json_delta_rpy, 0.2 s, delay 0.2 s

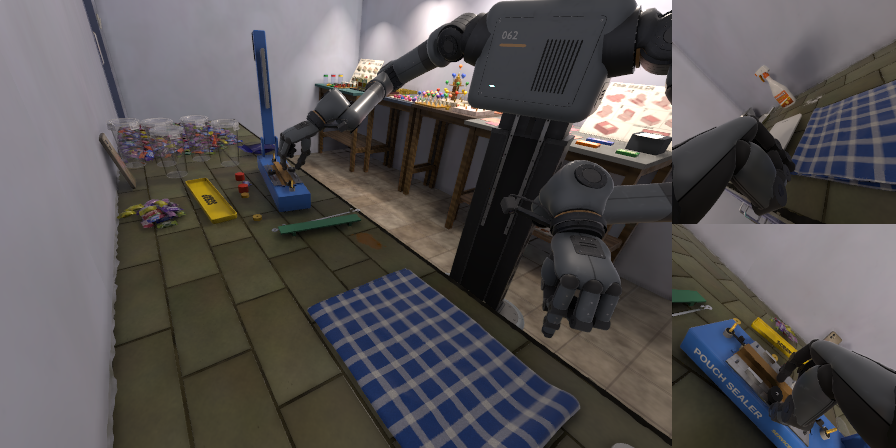R 474 -482 80, 16 -15 -98, 94 -27 20, 17, tips 16 23 124, 26 69 125, 6 44 75, -13 40 67. L 599 253 72, 31 15 -94, -85 -40 -34, 0, tips 24 -44 81, 24 -47 124, 6 -44 75, -13 -41 67. Base. Camera 1031 228 395, -64 -59 -50, -69 72 4

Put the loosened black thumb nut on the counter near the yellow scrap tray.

{"right": {"position": {"x": 0.9, "y": 0.6, "z": 1.3}, "rotation": {"roll": -4.2, "pitch": 1.6, "yaw": 10.2}}}
